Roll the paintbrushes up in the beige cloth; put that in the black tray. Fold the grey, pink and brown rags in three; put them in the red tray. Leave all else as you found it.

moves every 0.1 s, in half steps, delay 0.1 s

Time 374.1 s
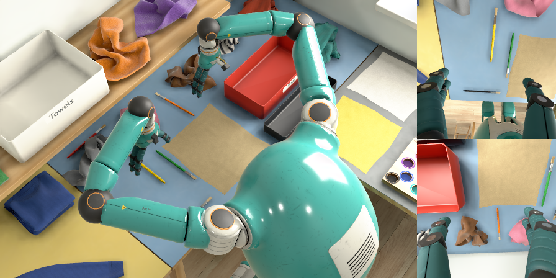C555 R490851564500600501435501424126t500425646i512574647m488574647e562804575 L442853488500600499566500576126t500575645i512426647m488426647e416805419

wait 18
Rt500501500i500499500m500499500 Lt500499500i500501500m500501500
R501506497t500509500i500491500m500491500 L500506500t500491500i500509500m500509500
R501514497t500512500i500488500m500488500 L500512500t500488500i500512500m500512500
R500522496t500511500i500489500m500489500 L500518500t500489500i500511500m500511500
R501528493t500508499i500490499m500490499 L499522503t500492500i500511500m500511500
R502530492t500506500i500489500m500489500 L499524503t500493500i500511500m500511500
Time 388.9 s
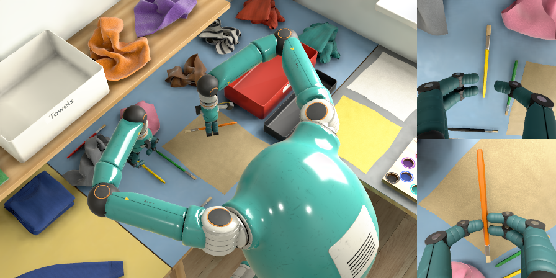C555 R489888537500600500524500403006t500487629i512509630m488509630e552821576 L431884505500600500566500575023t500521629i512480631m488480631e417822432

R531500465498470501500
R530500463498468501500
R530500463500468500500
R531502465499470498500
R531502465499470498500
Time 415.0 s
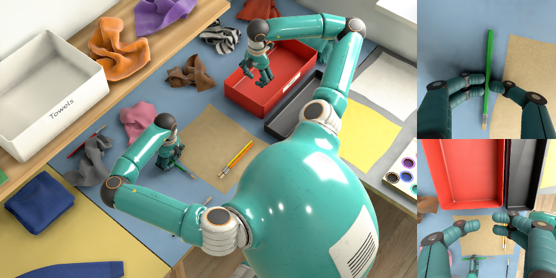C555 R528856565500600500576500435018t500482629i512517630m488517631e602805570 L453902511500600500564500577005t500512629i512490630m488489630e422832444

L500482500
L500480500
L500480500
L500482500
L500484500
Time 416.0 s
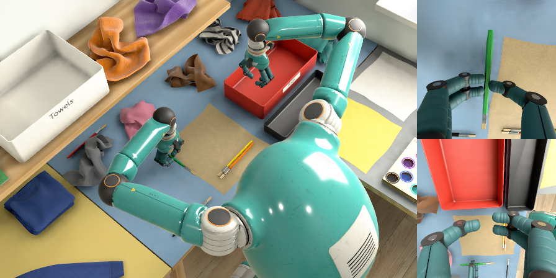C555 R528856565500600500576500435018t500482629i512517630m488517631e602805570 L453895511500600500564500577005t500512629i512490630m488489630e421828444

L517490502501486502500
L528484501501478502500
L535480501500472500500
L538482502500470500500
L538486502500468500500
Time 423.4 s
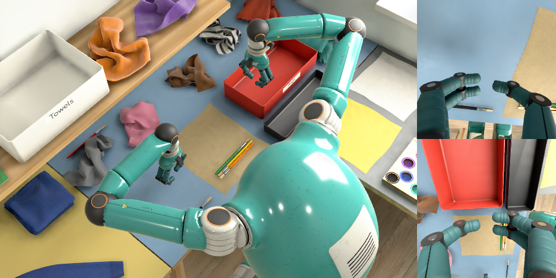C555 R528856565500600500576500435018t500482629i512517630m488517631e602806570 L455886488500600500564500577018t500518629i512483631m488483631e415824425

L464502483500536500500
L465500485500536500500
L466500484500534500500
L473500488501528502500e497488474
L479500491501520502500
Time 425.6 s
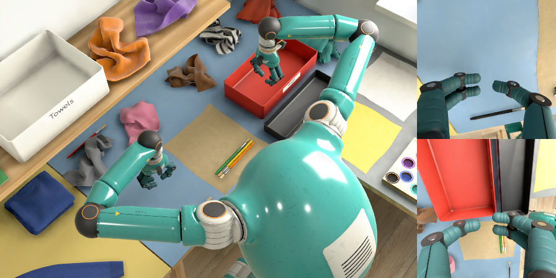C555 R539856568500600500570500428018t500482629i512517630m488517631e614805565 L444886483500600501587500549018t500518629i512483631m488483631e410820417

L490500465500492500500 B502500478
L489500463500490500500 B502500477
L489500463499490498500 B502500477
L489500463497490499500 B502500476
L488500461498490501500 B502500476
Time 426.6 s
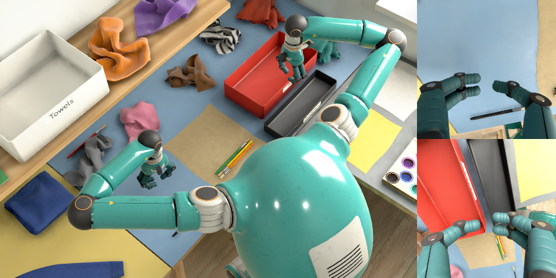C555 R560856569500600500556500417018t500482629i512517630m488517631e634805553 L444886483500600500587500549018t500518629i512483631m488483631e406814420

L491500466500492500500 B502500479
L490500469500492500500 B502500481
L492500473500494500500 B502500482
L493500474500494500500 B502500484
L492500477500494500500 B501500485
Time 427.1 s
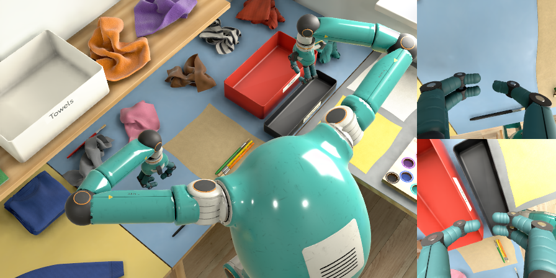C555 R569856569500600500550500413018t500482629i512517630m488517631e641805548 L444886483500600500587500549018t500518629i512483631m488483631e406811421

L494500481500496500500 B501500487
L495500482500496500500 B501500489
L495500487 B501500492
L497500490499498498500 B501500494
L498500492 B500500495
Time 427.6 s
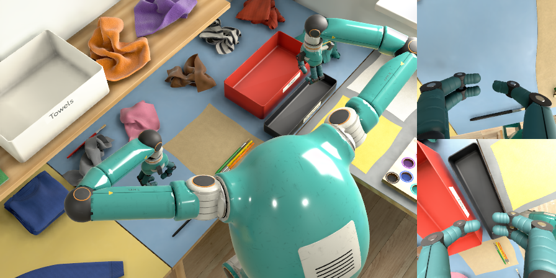C555 R574856568500600500546500411018t500482629i512517630m488517631e644805545 L444886484500600500588500548018t500518629i512483631m488483631e406808422

L498500496500498500500
hold
hold
L498500501
L490500503501506502500
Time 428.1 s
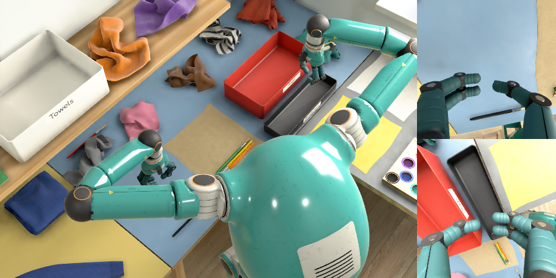C555 R575856568500600500546500411018t500482629i512517630m488517631e645805544 L444886483501600500587499549018t500518629i512483631m488483631e406808422

L480500504502514504500
L467502507501522506500
L456502508502528508500
L453502510502530508500
L453500510502532508500
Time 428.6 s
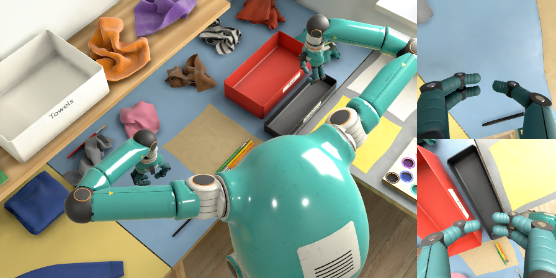C555 R575856568500600500546500411018t500482629i512517630m488517631e645805544 L436886485496600502595503532018t500518629i512483631m488483631e407807419

L453500510502532508500
L452500508502530508500
L453502510503530510500
L453502510505530509500
L453502510504530507500
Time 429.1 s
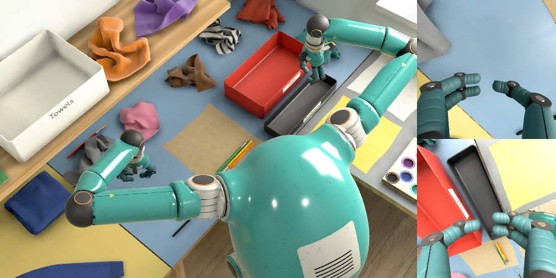C555 R575856568500600500546500411018t500482629i512517630m488517631e645805544 L422887488490599507599510501018t500518629i512483631m488483631e408805416

L451502511502532508500
L448502517500532509500
L445502521499530507500
L441502530499530507500
L437502535499532507500
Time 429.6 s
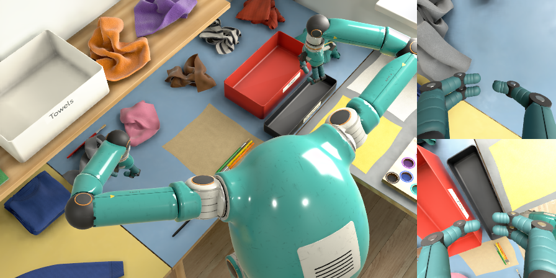C555 R575856568500600500546500411018t500482629i512517630m488517631e645805544 L409887492487598511596516475018t500518629i512483631m488483631e408806416

L436502537497532506500
L436502537497532506500
L436502537497532506500
L438502536497530506500
L448502531498524505500
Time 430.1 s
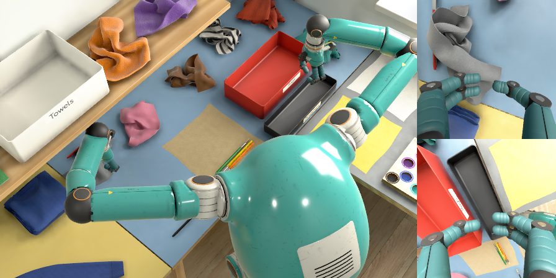C555 R575856568500600500546500411018t500482629i512517630m488517631e645805544 L391888503485598513583519448018t500518629i512483631m488483631e405812424

L464502522500518504500
L481500511499510503500
hold
hold
hold
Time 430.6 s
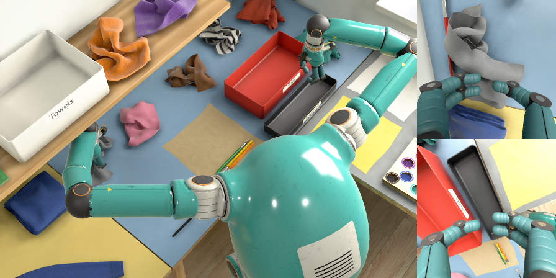C555 R575856568500600500546500411018t500482629i512517630m488517631e645805544 L385888506485598513576520438018t500518629i512483631m488483631e404813427

L492500507e500494509
L482502517499500498500e498500522
L471502527e495516532
L464504531496502497500e495522541
L459504534496502497500
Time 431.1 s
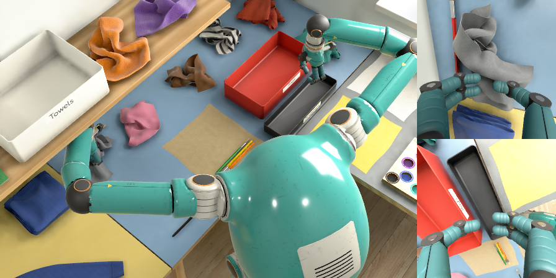C555 R575856568500600500546500411018t500482629i512517630m488517631e645805544 L379889511486598512576518438018t500518629i512483631m488483631e404815433

L459502538496502497500
L461506537496502497500
L462508534495502496500
L465516533494500494500
L469524531494500494500
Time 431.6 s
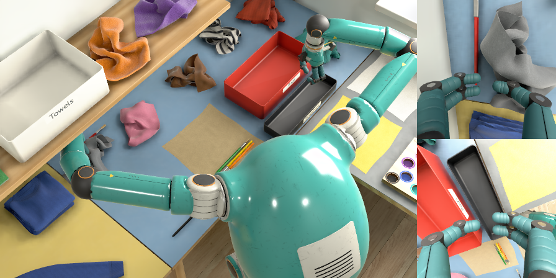C555 R575856568500600500546500411018t500482629i512517630m488517631e645805544 L369891521491599508576512436018t500518629i512483631m488483631e404822449

L477524524495500496500
L484520516495500496500
L493510508
L499504503
hold
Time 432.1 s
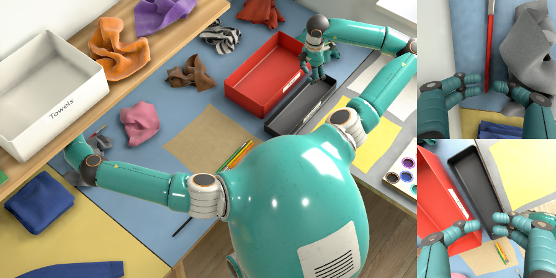C555 R575856568500600500546500411018t500482629i512517630m488517631e645805544 L365895525495600505576507435018t500518629i512483631m488483631e407827459

hold
L500502500
L500506500499500498500
L501510502
L499514503496500497500
L499514503
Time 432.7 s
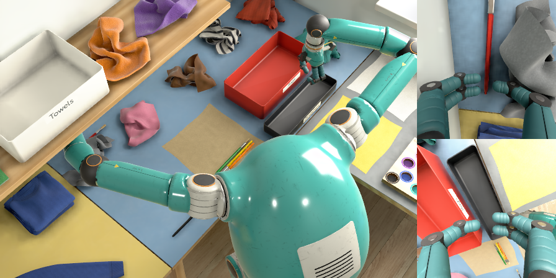C555 R575856568500600500546500411018t500482629i512517630m488517631e645805544 L365897525495600504576506435018t500518629i512483631m488483631e407828461

L502514504499500498500
L500512500499500498500
L500508500
L501504502
hold
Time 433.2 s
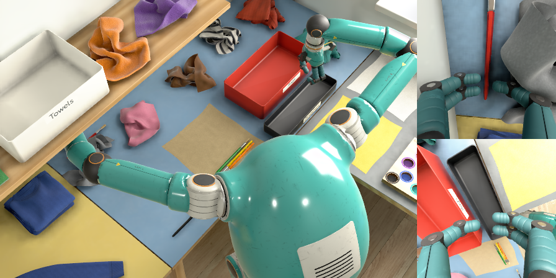C555 R575856568500600500546500411018t500482629i512517630m488517631e645805544 L365900525497600503576504435018t500518629i512483631m488483631e408829462

hold
hold
L500502500
L500504500
L500506500
L500508500
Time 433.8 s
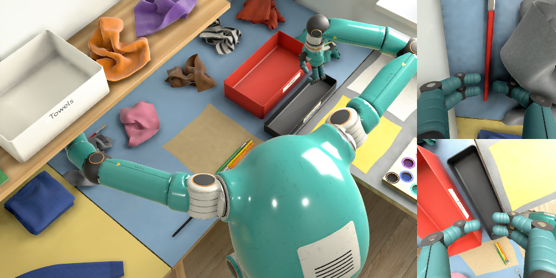C555 R575856568500600500546500411018t500482629i512517630m488517631e645805544 L365900525497600503576504435018t500518629i512483631m488483631e408830463

L500508500
L499506498
L499506498
L500508500
L500508500
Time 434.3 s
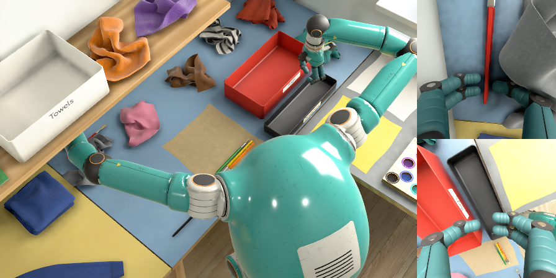C555 R575856568500600500546500411018t500482629i512517630m488517631e645805544 L365902525497600503576504435017t500518629i512483631m488483631e408831463

L500500500
hold
Lt500501501
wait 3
Lt500495501i500505500m500505500
Lt500495500
Li500505500m500505500
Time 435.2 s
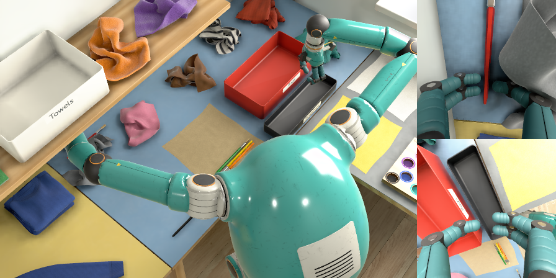C555 R575856568500600500546500411018t500482629i512517630m488517631e645805544 L365902525497600503576504435013t500516630i512485631m488485631e408831463

Lt500497500i500505500m500505500
Lt500497500i500505500m500505500
Lt500502500i500505500m500502500
Lt500499499i500502499m500502499
Lt500497498i500503498m500504498
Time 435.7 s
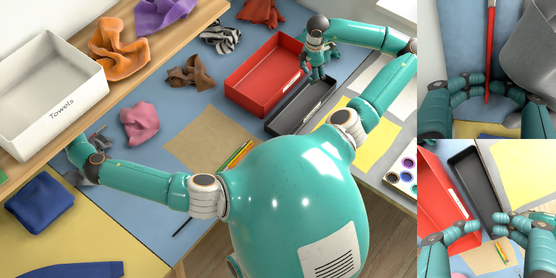C555 R575856568500600500546500411018t500482629i512517630m488517631e645805544 L365902525497600503576504435006t500514630i512491631m488490631e408831463

L501502502
hold
L500502500
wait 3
L498502501
hold
L500504500
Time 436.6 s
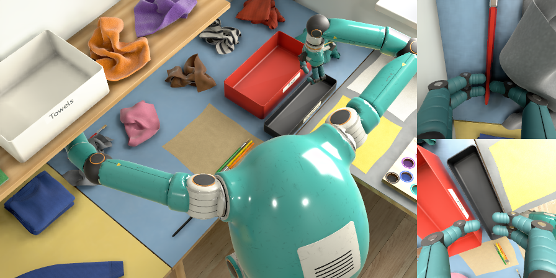C555 R575856568500600500546500411018t500482629i512517630m488517631e645805544 L365902525497600503576504435005t500513629i512491631m488491631e408831463

L500502500
hold
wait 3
L500494500
L500488500
L498482501
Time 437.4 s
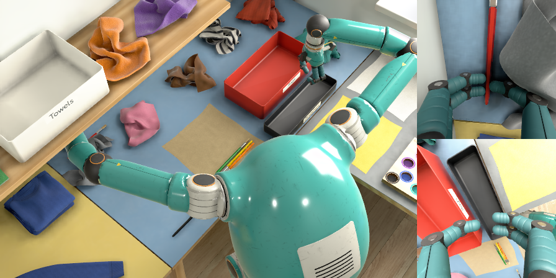C555 R575856568500600500546500411018t500482629i512517630m488517631e645805544 L365901525497600503576504435005t500513629i512491631m488491631e408830463

L500480500
L500480500
L500482500
L500482500
L500482500
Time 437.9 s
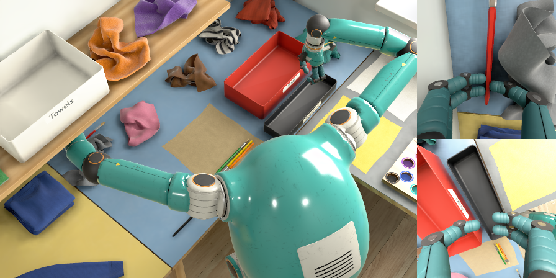C555 R575856568500600500546500411018t500482629i512517630m488517631e645805544 L365897525497600503576504435005t500513629i512491631m488491631e408828462

hold
L500496500
L500500500
hold
L500498500
L502486499502500504500
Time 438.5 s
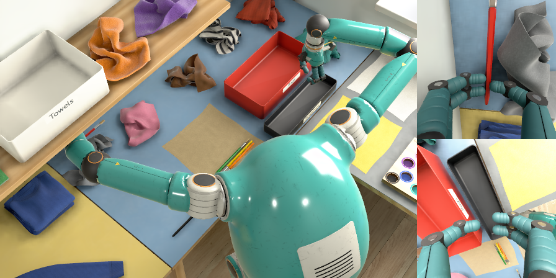C555 R575856568500600500546500411018t500482629i512517630m488517631e645805544 L365894525497600503576504435005t500513629i512491631m488491631e408827462

L506472494508500510500
L516466487511500512500
L527466478510502510500
L542478473507502508500
L553490469505500504500
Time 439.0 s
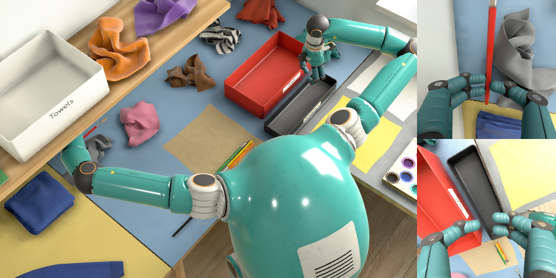C555 R575856568500600500546500411018t500482629i512517630m488517631e645805544 L371887521488599510575516435005t500513629i512491631m488491631e404820446

L558498464504500503500
L558498464
L558498464503502501500
L559500466
L560500467500500500500
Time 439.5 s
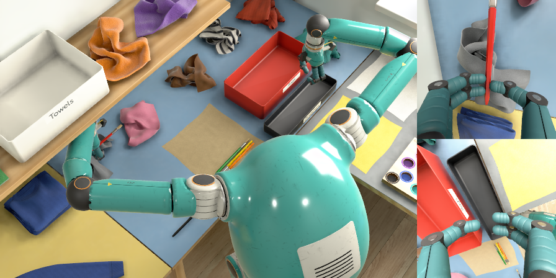C555 R575856568500600500546500411018t500482629i512517630m488517631e645805544 L387886512485598513574520436005t500513629i512491631m488491631e404814431

L560500472
L563500477495500496500
L565500481494500494500
L564500483493500492500
L565502485493500492500
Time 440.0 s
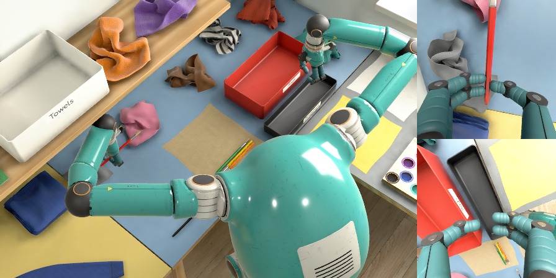C555 R575856568500600500546500411018t500482629i512517630m488517631e645805544 L404886505488599509575515435005t500513629i512491631m488491631e405812427

L566502487493500492500
L566500487493500492500
L565500485492500490500
L565502485492500490500e500496512
L566502487493500492500
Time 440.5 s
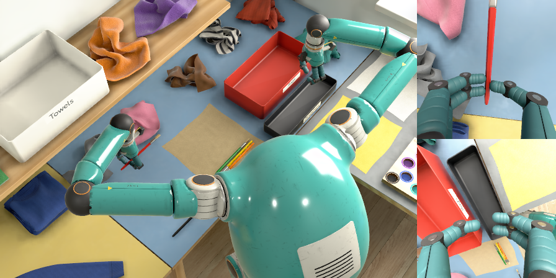C555 R575856568500600500546500411018t500482629i512517630m488517631e645805544 L422887501495600503576506435005t500513629i512491631m488491631e404812429

L564502488495500491500
L551502488496500493500
L536500492495500496500
L520500496
hold
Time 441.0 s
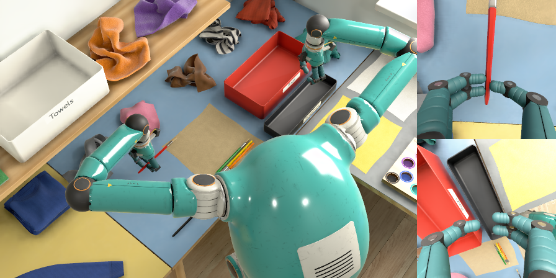C555 R575856568500600500546500411018t500482629i512517630m488517631e645805544 L434887498500600499576500435005t500513629i512491631m488491631e404813432

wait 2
L500500504 B499500501
L499500510500502500500 B498499503
L499500514500504500500 B497498505
L499498519 B495498508
L499498523500504500500 B494497510
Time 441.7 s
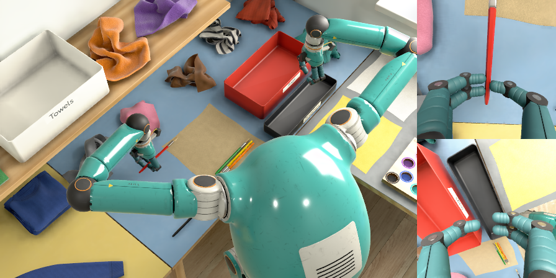C555 R574856567500600500547500412018t500482629i512517630m488517631e645805545 L434887499500600499576499434005t500513629i512491631m488491631e405814432

L497500527500506500500 B493496512
L495500532500506500500 B492496513
L495500537500506500500 B490495515
L495500541500506500500 B489495517
L497500545503508501500 B488494519
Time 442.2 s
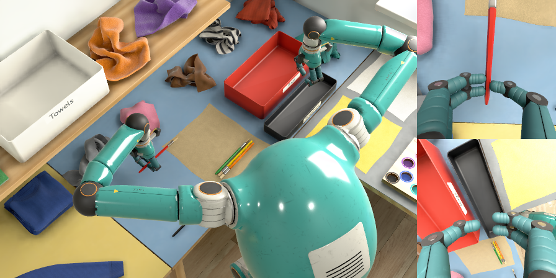C555 R572856566500600500552500414018t500482629i512517630m488517631e643805547 L434887499500600499575499434005t500513629i512491631m488491631e410817430

L495500549503508501500 B488494520
L494500551500508500500 B487493521
L495500553500508500500 B486493522
L496498555501508502500 B486493523
L494498556501510502500e506508553 B486493524
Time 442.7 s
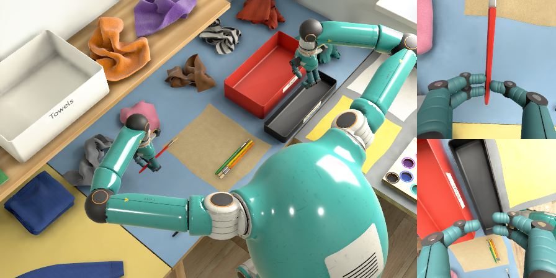C555 R569856563500600500558500419018t500482629i512517630m488517631e641805549 L434887499500600500576500434005t500513629i512491631m488491631e418821426

L492500557500510500500e508504557 B485492524
L493500558500510500500 B485492524
L495498557501510502500 B485492524
L494502556500510500500 B485493523
L494502556500508500500 B486493523
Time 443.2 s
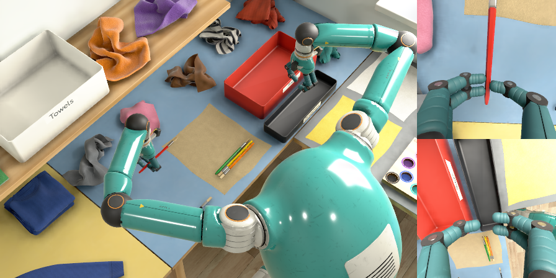C555 R565856559500600500565500424018t500482629i512517630m488517631e638805552 L434887498500600499575499434005t500513629i512491631m488491631e429824425

L495500553501508502500 B486493522
L494500551501508502500 B487493522
L496498550500508500500 B487494521
L494500547500508500500 B488494519
L493502542500508500500 B489494517
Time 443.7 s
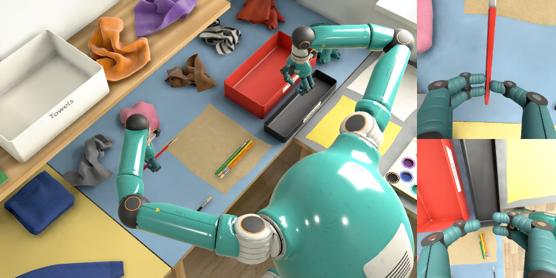C555 R562856555500600500571500430018t500482629i512517630m488517631e636805555 L434887498500600499575499434005t500513629i512491631m488491631e440825425

L496500539503506501500 B490495516
L497498536503506501500 B491496515
L496500530 B492496513
L496500525500504500500 B493497511
L498500522 B495497509
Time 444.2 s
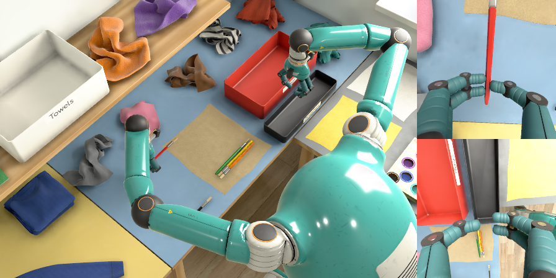C555 R560856553500600500575500434018t500482629i512517630m488517631e634805556 L434887498500600500576500435005t500513629i512491631m488491631e448826425

L499500514500502500500 B496498506
L498500508500502500500 B497499504
L500500504
hold
hold
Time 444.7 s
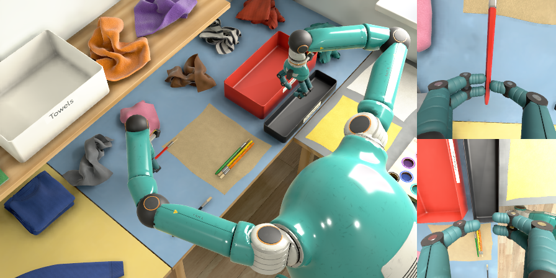C555 R560856552500600500576500435018t500482629i512517630m488517631e633805556 L434887498501600500576500434005t500513629i512491631m488491631e450826425

hold
L500500500
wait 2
L514500501
L529502503
L546502505
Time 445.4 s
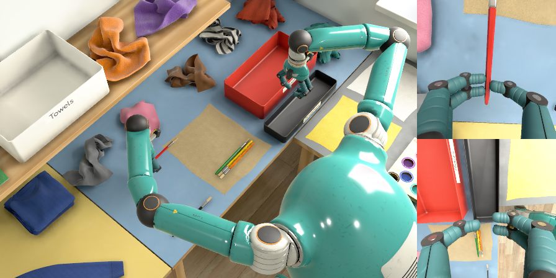C555 R560856552500600500576500435018t500482629i512517630m488517631e633805556 L436887498500600500576500434005t500513629i512491631m488491631e450826425

L558502507
L566502507
L567504507
L565504506
L565502506
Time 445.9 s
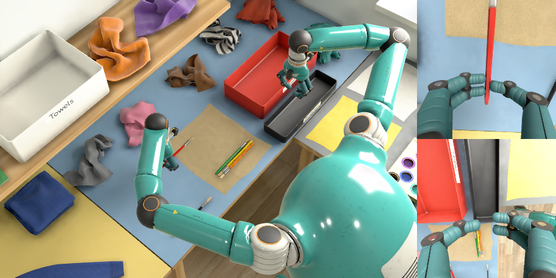C555 R560856552500600500576500435018t500482629i512517630m488517631e633805556 L454888500500600500576500434005t500513629i512491631m488491631e450827425

L566502507
L566502507
L566504507
L565504506
L565504506
